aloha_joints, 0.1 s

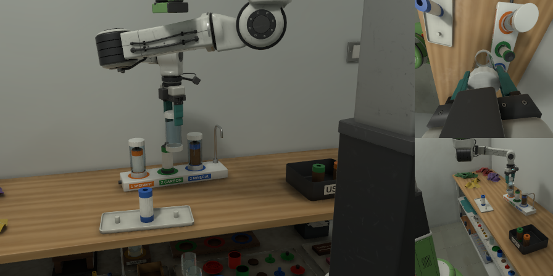R joints -56 82 98 98 -81 -83 -138, 786 39 263, 0 0 -100, 100 9 0, 58. Torso joints 589. Base. Camera -515 594 613, 85 -45 -28, -47 -88 -2
[-0.974, 1.425, 1.709, 1.710, -1.406, -1.454, -2.415, 0.62, 0.589, 0.000, 0.000, 0.000]

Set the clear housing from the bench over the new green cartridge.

[-0.898, 1.443, 1.662, 1.573, -1.446, -1.483, -2.556, 0.51, 0.590, 0.000, 0.000, 0.000]
